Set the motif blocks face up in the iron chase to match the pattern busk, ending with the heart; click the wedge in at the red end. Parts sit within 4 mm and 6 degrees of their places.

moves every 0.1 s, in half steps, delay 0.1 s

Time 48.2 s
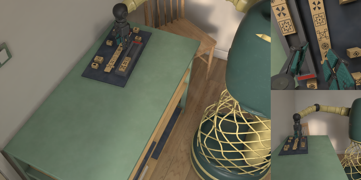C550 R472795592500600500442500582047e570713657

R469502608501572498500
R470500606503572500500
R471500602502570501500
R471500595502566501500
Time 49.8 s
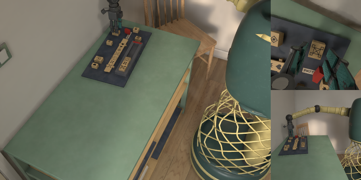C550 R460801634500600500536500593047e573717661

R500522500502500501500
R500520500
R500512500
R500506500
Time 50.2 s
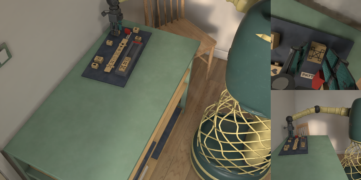C550 R459805634500600500536500593047e573719661

hold
R501500498
hold
R500498500500500500478
hold
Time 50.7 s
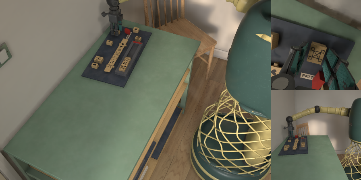C550 R459805634500600500536500593044e573720661

hold
R501500498
R501498498
R501488498
R501474496500496500500
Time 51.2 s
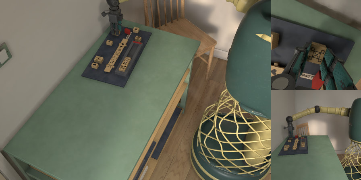C550 R460805634500600500536500593034e573719661

R506458482500486500500
R514448466500472500500
R523454442500456500500
R532468424500440500500
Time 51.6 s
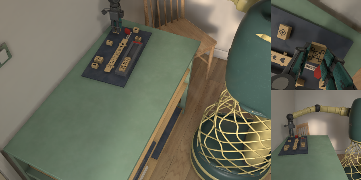C550 R462796629499600500521500598034e574715662

R535484413501432498500
R538494410500428497500e500502500
R539500408498426499500
R538500410498426499500
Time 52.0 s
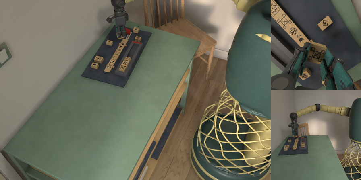C550 R470793610499600501470499596034e575712662

R539498408498428499500
R539500408500428497500
R536500412500430500500
R534502418500432500500
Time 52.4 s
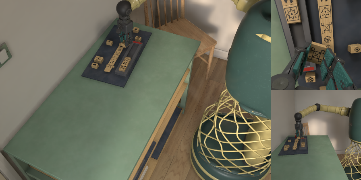C550 R479793589499600501421499561034e573712660

R528512433498446499500
R519522454498464499500
R510528477498482499500
R505524491500494500500e494520498
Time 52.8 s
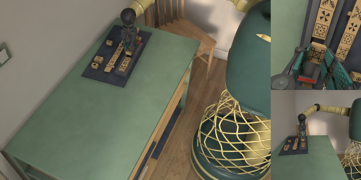C550 R483797579499600500407499536034e570713658

R500512497
R498504499500500500500
hold
hold
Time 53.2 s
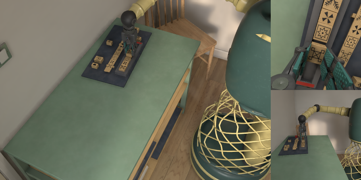C550 R483799578500600500406500535034e570715658

hold
R500502500
R500504497
R500508497
R500510497
R500510497
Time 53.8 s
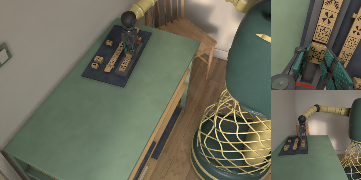C550 R483800578500600500406500535034e569716657

R498508496
R498508496
R498508496
R500508497
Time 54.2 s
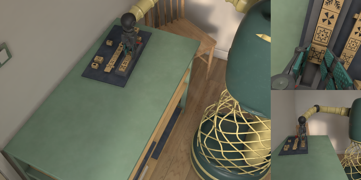C550 R483802577500600500406500535034e569717657

R500506497
hold
R500502497
hold
hold
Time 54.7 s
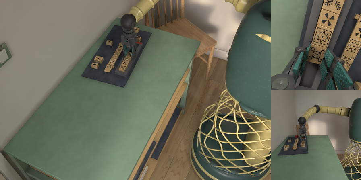C550 R483803577499600500406499535034e568717656

R500502500498500499514
R500502500498500499513
hold
hold
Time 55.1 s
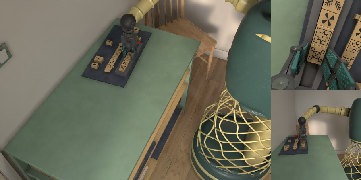C550 R483804577500600499406500535047e568718656

hold
hold
R500488500
R502474504
R507462521
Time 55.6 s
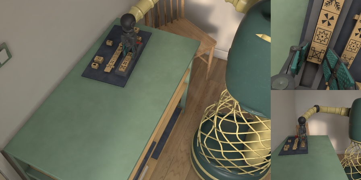C550 R483801577500600499406500535047e569716657

R513460541500502500500
R521472567500506500500
R528486588500508500500
R532494602500508497500e568504556
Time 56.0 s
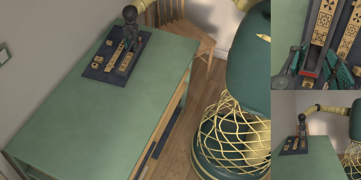C550 R487795590499600499408500539047e578713665

R535498604500506497500
R534502603501506498500
R530502595500508500500
R525510575
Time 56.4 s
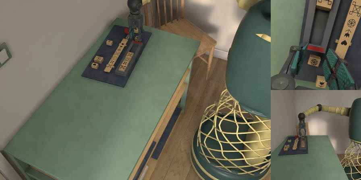C550 R494795612500600499410500543047e593714676

R516518554501504498500
R509522527
R502520507
R500512500
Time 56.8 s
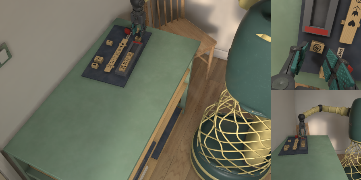C550 R496799619501600499411501545047e597715678

hold
hold
hold
R501506498
R502514501502498501500e505512504
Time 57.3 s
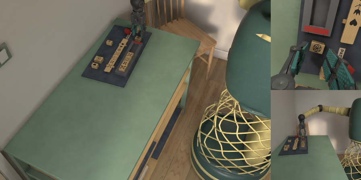C550 R496800619501600499411501545047e597716678

R502520501
R500522500
R500516497
R501512498
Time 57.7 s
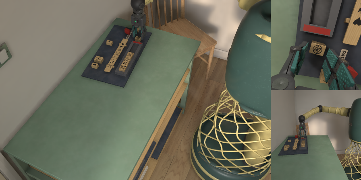C550 R496804620500600500410500544047e597718678

hold
R500502500
hold
hold
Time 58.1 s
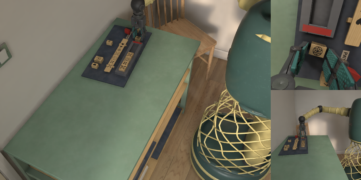C550 R496806620500600500410500544047e597719678

R500500500500500500479
hold
hold
hold
R501496498
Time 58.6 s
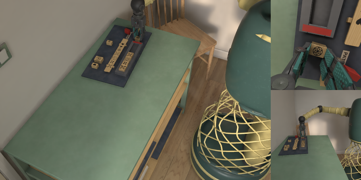C550 R496806620500600500410500544034e597719678

R500486497
R499474494500500500490
R493458479500498500500
R487450459500496500500
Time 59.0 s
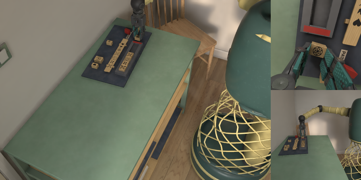C550 R496801618500600499410500544034e597716678

R479454430500494500500
R475468409500492500500e446488465
R471482401500490500500
R471498404500492500500
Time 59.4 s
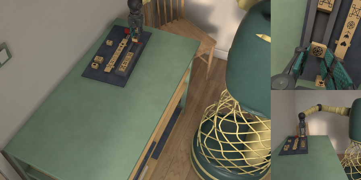C550 R492793603500600500408500539034e589713673

R478512421500494500500
R485522445499496502500
R494526472
R499522492
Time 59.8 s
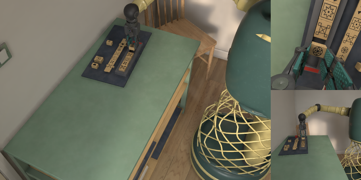C550 R487797589500600500407500536034e578713665

R498512499500498500500
hold
R501500498500500500500
hold
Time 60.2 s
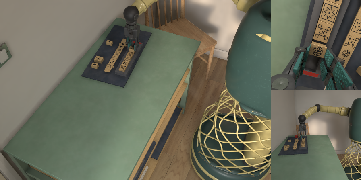C550 R487799588500600500406500535034e577714664

hold
R498502499
R498506499
R498508499
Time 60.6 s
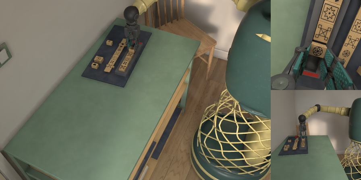C550 R487800588500600499406500535034e577715664

R500510497
R500510497
R500510497
R500510497
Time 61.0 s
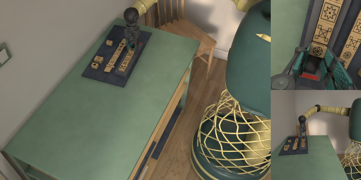C550 R487802588500600499406500535034e576716663

R499510494
R499508494
R499504494
R500502497
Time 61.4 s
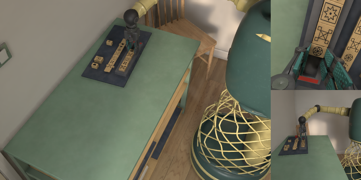C550 R487804587500600500406500535034e575716663

hold
hold
R500500500500500500514
R500500500500500500513
hold
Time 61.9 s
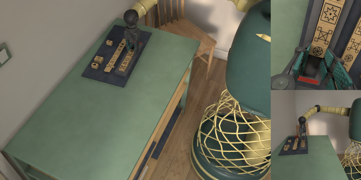C550 R487804587500600499406500535034e575717663

hold
hold
hold
R500486500
R500474503e508496506
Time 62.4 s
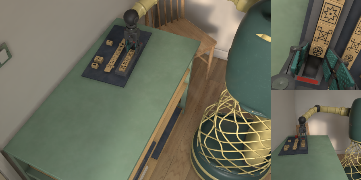C550 R487804587500600499406500535047e575717663

R502462520
R505462539
R506470563
R509484586
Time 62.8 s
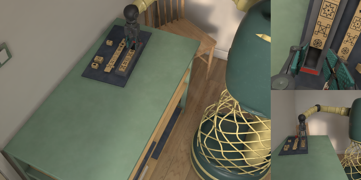C550 R487797591500600499406500535047e579714665

R509494599
R509498601
R512500601e550510534
R512500601e551510532
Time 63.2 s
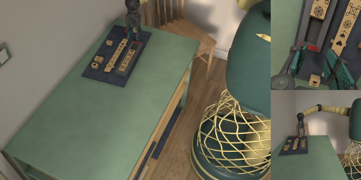C550 R489795611500600499406500535047e589714673

R511502600e545510527
R508502593
R507510572501500498500
R506518548
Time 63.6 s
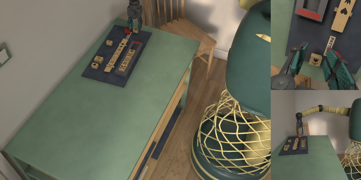C550 R491795632500600499406500535047e600716679

R503522525
R501518508500500500500
R500510500
hold
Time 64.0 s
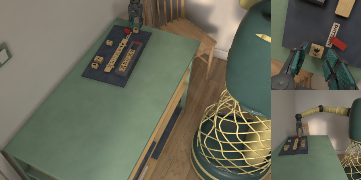C550 R492799639501600499406501535047e602718681

hold
hold
R498506499502500501500
R498512499
R498518499
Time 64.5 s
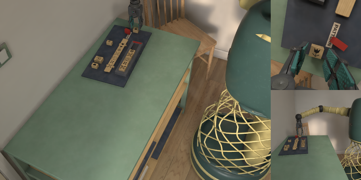C550 R492800639500600499406500535047e602718681

R500522500
R501518498
R501512498
hold
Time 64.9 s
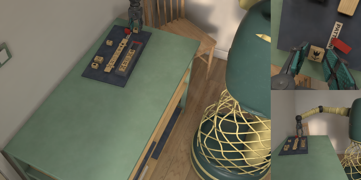C550 R491804639500600499406500535047e601720681

hold
hold
R500500500500498500479
hold
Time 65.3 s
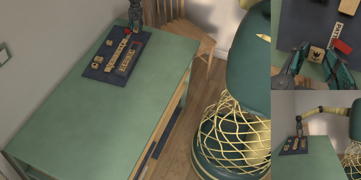C550 R492805639500600499406500535047e601720681

hold
hold
R500492497
R500480497502502501500
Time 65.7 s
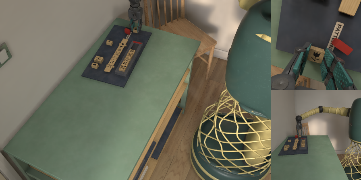C550 R491805639500600499406500534034e601720681

R499464494502510501500
R499452489500522500500
R499452479498538499500e495486496
R499462469500556500500
